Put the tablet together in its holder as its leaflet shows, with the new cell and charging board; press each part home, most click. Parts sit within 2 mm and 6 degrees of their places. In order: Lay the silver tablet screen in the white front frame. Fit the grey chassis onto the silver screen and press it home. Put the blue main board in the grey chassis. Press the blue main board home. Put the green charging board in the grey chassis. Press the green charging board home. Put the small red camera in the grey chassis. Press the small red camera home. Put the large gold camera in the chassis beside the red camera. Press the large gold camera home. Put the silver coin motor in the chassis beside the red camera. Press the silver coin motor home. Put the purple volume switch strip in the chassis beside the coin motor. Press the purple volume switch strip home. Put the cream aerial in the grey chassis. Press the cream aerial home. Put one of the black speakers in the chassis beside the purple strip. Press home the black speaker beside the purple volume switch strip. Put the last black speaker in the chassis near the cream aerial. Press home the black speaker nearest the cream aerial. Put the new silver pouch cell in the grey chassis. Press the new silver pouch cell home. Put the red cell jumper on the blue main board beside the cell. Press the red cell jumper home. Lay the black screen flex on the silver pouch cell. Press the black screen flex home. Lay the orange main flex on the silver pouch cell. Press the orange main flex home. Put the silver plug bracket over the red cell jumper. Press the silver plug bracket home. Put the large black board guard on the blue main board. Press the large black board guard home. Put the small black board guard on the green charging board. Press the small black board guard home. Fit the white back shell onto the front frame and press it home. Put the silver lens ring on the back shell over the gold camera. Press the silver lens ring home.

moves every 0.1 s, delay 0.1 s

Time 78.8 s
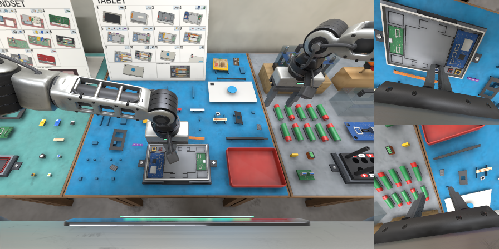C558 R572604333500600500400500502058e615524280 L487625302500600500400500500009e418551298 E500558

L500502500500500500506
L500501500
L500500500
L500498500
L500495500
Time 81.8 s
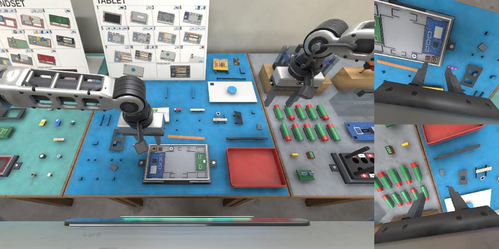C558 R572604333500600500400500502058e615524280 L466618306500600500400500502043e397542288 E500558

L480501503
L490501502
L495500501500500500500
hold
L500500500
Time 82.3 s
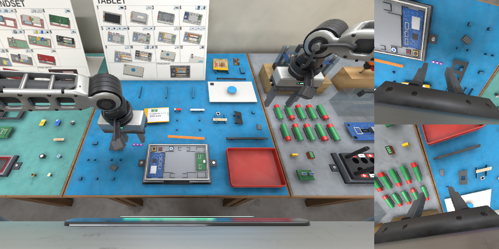C558 R572604333500600500400500502058e615524280 L458619307501600500400501503043e393541285 E500558

hold
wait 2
L499510500
L499519500500501501500
L500521500
L500518500
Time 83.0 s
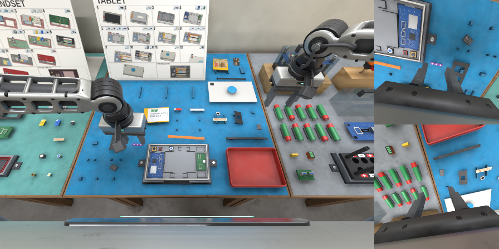C558 R572604333500600500400500502058e615524280 L458624307500600500400500504043e395544285 E500558

L500513500
L500508500
L500504500
L500502500
L500501500
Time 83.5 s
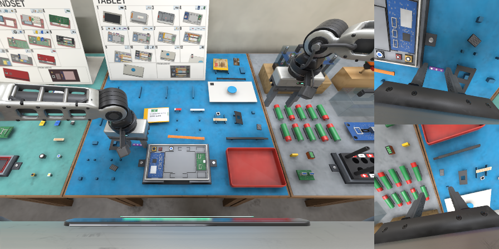C558 R572604333500600500400500502058e615524280 L458629307500600500400500504043e395546285 E500558

hold
L500500500500500500489
hold
hold
L500500500500500500496
L500500500500500500495
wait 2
L500497500
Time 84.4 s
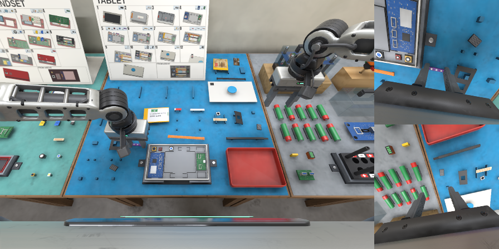C558 R572604333500600500400500502058e615524280 L458629307500600500400500504035e395546285 E500558

L500492500
L502481500
L507473499e500487504
L527475497500499500500e514493515
L548483494e533501527
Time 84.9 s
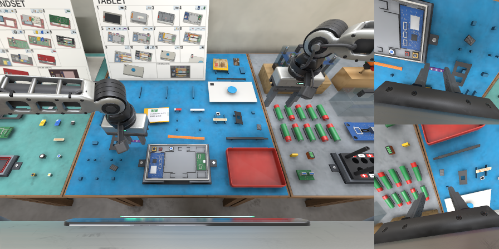C558 R572604333500600501400500502058e615524280 L463620307500600500400500503035e397543288 E500558

L560492493500498500500e546508531
L563497493e553511528
L558501492500498499500e551513521
L549504493e544511514
L532508496
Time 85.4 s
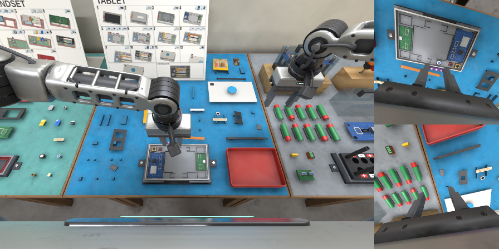C558 R572604333500600500400500502058e614524280 L493618303500600500400500500035e423548301 E500558

L516511499
L505509499
L501504500
L500501500
hold
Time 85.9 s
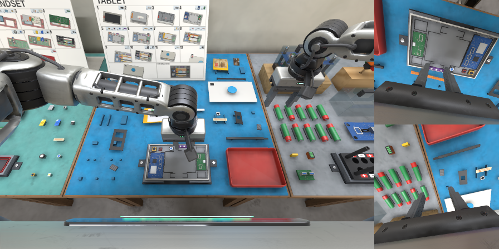C558 R572604333500600500400500502058e615524280 L498621303500600500400500500035e427550301 E500558

L500500500
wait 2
L499505500500499500500
L499510500
L499510500
L500507500
L500504500
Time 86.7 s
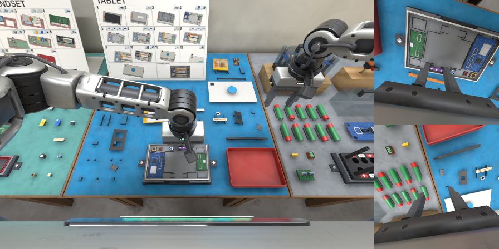C558 R572604333500600500400500502058e615524280 L498625303500600500400500499035e427552301 E500558

L500502500500500501510
L500501500500500501505
L501500500
L500497500
L500494500
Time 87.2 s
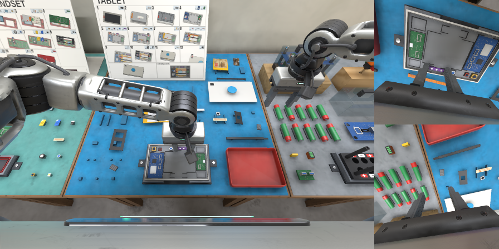C558 R572604333500600500400500502058e615524280 L498625303500600500400500499040e428552301 E500558

hold
hold
L500500500
hold
L500500500500500500470
hold
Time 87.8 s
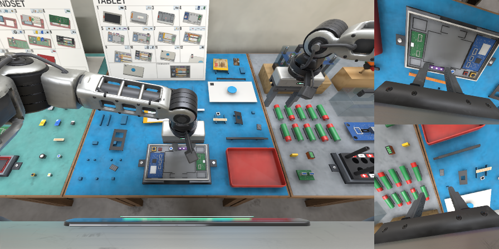C558 R572604333500600500400500502058e615524280 L498624303500600500400500499022e428552301 E500558

hold
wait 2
L500502500
L500503499
L500504499
L500503500
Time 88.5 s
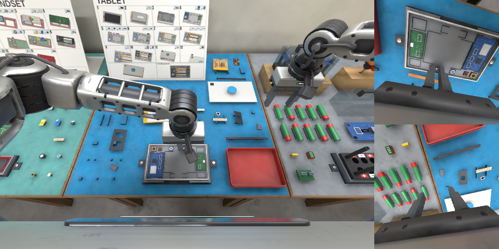C558 R572604333500600500400500502058e615524280 L498625302500600500400500499010e428553301 E500558

L500502500
hold
hold
R489503500 L500499500
R475507501 L500494500
R460511501 L497483501
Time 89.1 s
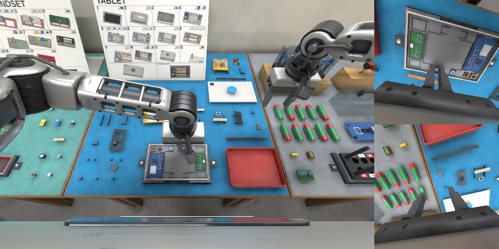C558 R567606333500600500400500502058e612524283 L498624302500600500400500499010e427552301 E500558

R451514502 L490474501500501499522
R445516501e466507530 L470475501500504499500e468480496
R445516502e463507529 L450481501500508500500e452478488
R450514501 L439487501499509500500e442480478
R458512501 L437490501499509500500e442482470
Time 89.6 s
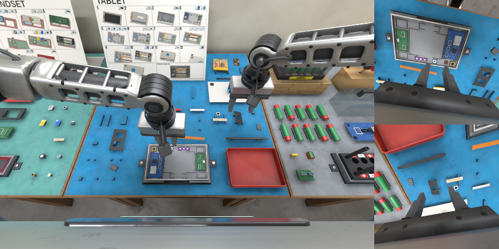C558 R540614333501600500400501502058e595529298 L479613303501600500400501509032e408543296 E500558

R471508501 L436492501500509501500e445482464
R483505500 L436492501500510501500
R491502500 L436492501500510500500
R496501500 L435492502500509500500
L435492501500509501500
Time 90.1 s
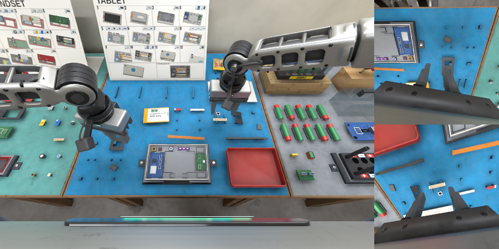C558 R530616334501600500400501503058e587531302 L444609303501600500403501526032e381534271 E500558

L437492502500509501500
L443493502500509500500
L450494501500508500500
L463495501500506501500
L476497501
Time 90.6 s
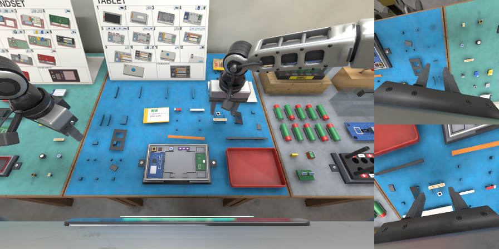C558 R530617334500600501400500502058e587531302 L416605304501600500408501540032e372529249 E500558

L488499501500501501500
hold
hold
hold
R500509501500499501500
R500518501
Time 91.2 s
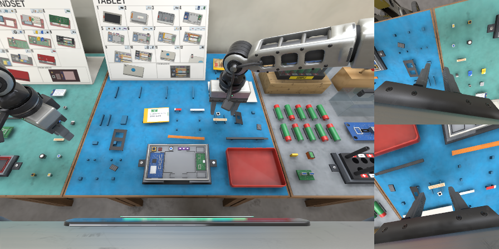C558 R530617334500600501400500502058e587532302 L413605304500600500409500541032e372529248 E500558

R500520500499499500500
R500517501
R500513500
R500509500
hold
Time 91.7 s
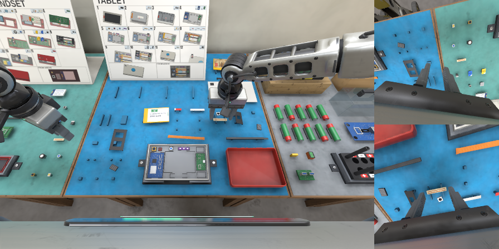C558 R530626334500600500400500501058e585537302 L413605304500600500409500541032e372529248 E500558

R500502500
hold
R500501500500500500488
R500500500
hold
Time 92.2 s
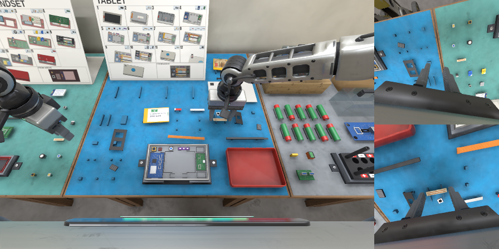C558 R530627334500600500400500501049e585537302 L413605304500600500409500541032e372529248 E500558

hold
hold
R500500500500500500496
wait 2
R500497500
R500492500
R498484497
R493478491
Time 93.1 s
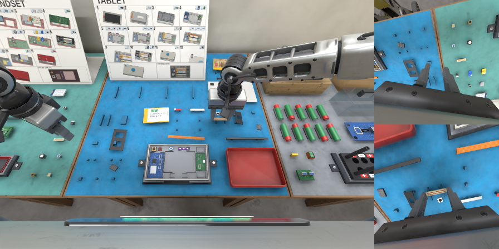C558 R530624334500600500400500501049e586535302 L413605304500600500409500541032e372529248 E500558

R483481477
R473489462
R467496454
R465499451
R465500450500499500500e473502509
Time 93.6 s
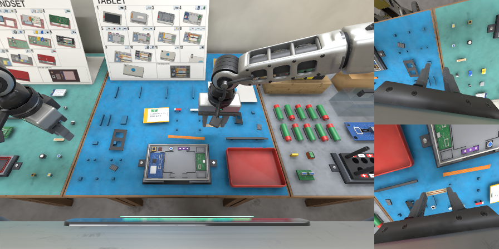C558 R518618317500600500400500501049e581533304 L413605304500600500409500541032e372529248 E500558

R465500451
R465500452
R466501452
R470502458
R475504465
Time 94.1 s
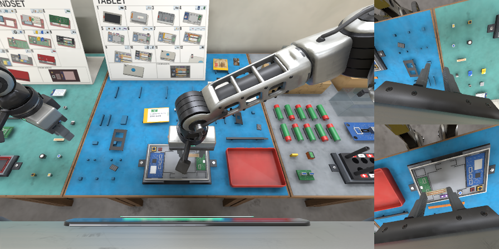C558 R500618290500600500400500500049e563537307 L413605304500600500409500541032e372529248 E500558

R484507478
R492509489500499500500
R497508496
hold
R500501500
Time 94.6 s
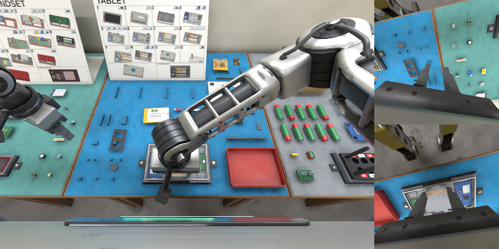C558 R494621282500600500400500499049e556541307 L413605304500600500409500541032e372529248 E500558

hold
hold
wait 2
R501505501505500499500
R501509502510500499500
R501509501508500499500
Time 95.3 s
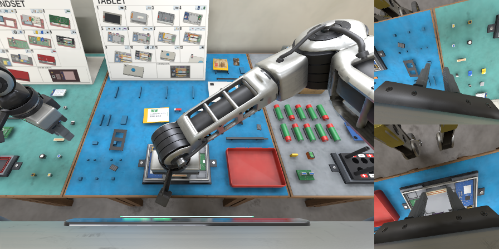C558 R494624282501600508400501499049e554542307 L413605304500600500409500541032e372529248 E500558

R501506500
R500503500
R500502500
R499501500
R498501500
R498501498
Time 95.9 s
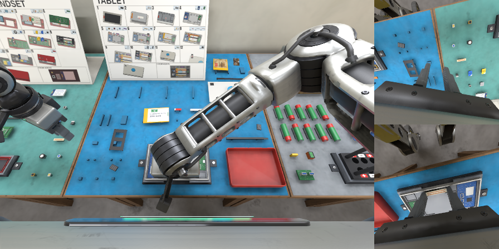C558 R494625282501599510400501499049e552543307 L413605304500600500409500541032e372529248 E500558

R499501497499500501500
R500502498495500502500
R500502499491500501500
R500502500493500500500
R501501501498500500510
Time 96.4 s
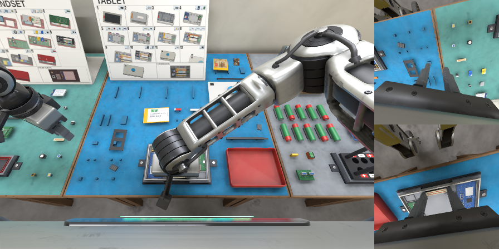C558 R494625282500600502400500500049e555543307 L413605304500600500409500541032e372529248 E500558

R501501501500500500505
hold
hold
hold
R500498500
R500495500
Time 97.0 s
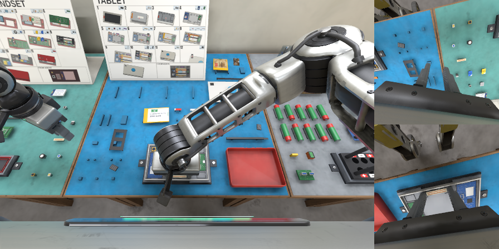C558 R494626282500600502400500500054e555543307 L413605304500600500409500541032e372529248 E500558

R500495500
hold
hold
hold
R500500500500500500466
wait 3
